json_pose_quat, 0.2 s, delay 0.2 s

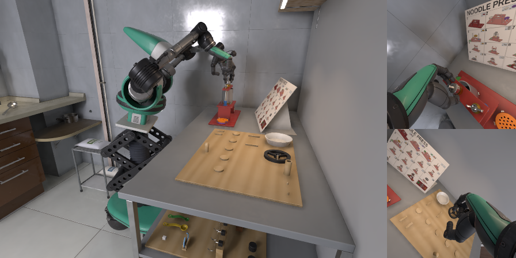R 471 -235 327, 6 0 -100, 100 1 6, 17, tips 17 24 106, 17 70 108, 6 43 74, -10 40 66, -21 39 59. L 538 171 251, 1 -1 -100, -62 -78 0, 37, tips 15 -21 124, 24 -72 125, 6 -73 125, -10 -41 66, -21 -39 59. Base. Camera 387 -1264 447, -5 94 -35, 100 5 0
{"right": {"position": [0.471, -0.235, 0.327], "rotation": [0.020, 0.703, 0.711, 0.019], "gripper": 0.017, "thumb": [0.017, 0.024, 0.106], "index": [0.017, 0.070, 0.108], "middle": [0.006, 0.043, 0.074], "ring": [-0.010, 0.040, 0.066], "little": [-0.021, 0.039, 0.059]}, "left": {"position": [0.538, 0.171, 0.251], "rotation": [0.003, 0.944, -0.331, 0.005], "gripper": 0.037, "thumb": [0.015, -0.021, 0.124], "index": [0.024, -0.072, 0.125], "middle": [0.006, -0.073, 0.125], "ring": [-0.010, -0.041, 0.066], "little": [-0.021, -0.039, 0.059]}, "base": [0.000, 0.000, 0.000]}

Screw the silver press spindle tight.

{"right": {"index": [0.017, 0.069, 0.108]}, "left": {"position": [0.538, 0.171, 0.252], "rotation": [0.000, 0.999, 0.051, 0.002], "gripper": 0.017, "thumb": [0.016, -0.035, 0.121], "index": [0.024, -0.064, 0.124], "middle": [0.006, -0.063, 0.124], "ring": [-0.010, -0.041, 0.063], "little": [-0.021, -0.039, 0.057]}}
